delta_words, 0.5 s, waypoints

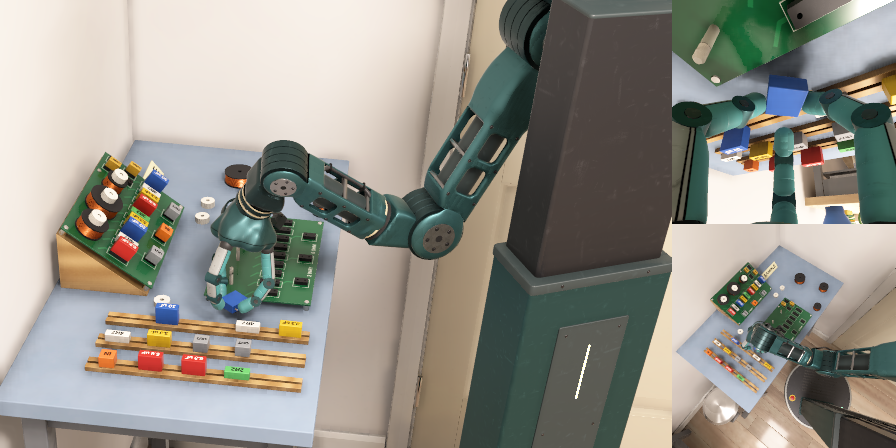R -101 910 1255, -18 94 -29, 47 -17 -86, 31, tips 0 -25 152, 22 13 152, -18 11 150. Base. Camera 949, 4 52 85, 100 -7 0

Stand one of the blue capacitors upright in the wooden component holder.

R left 13 up 1 near 11 cw 12 close 15t500503498i497498499m500500500
